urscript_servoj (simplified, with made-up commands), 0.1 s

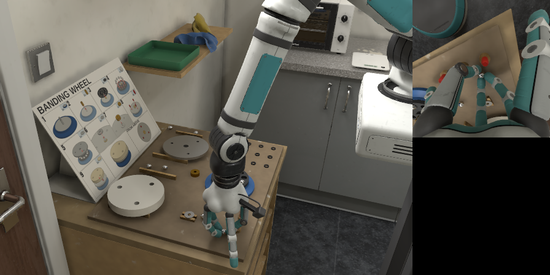R joints -39 48 111 0 20 28, 423 295 877, 0 0 -100, 98 20 0, 12, tips 0 -13 147, 106 -34 135, 8 11 146, -9 12 147, -105 -35 135. Torso joints 823. Base. Camera 231 990 1562, 28 -81 -51, -94 -34 2
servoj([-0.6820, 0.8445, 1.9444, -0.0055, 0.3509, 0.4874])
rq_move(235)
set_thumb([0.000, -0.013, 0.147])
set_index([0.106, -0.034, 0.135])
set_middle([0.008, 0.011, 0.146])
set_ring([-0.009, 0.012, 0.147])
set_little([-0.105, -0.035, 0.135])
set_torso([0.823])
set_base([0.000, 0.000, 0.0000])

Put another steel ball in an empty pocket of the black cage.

servoj([-0.6818, 0.8372, 1.9479, -0.0066, 0.3534, 0.4894])
rq_move(255)
set_thumb([0.000, -0.008, 0.144])
set_index([0.101, -0.033, 0.139])
set_middle([0.007, 0.009, 0.145])
set_ring([-0.006, 0.009, 0.145])
set_little([-0.100, -0.033, 0.139])
set_base([0.000, 0.000, -0.0001])
